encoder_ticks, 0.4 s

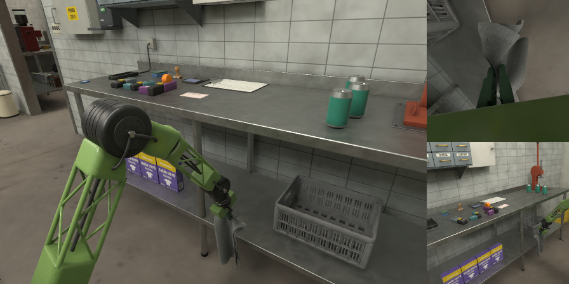R joints 9 27 114 3 15 86, 826 -118 438, 39 -5 -92, -91 13 -39, 8. Torso joints 21. Camera 81 -566 1210, 74 52 -42, 56 -83 -3
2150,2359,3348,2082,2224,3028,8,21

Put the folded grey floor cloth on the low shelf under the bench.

2153,2451,3264,2068,2206,3048,4,21
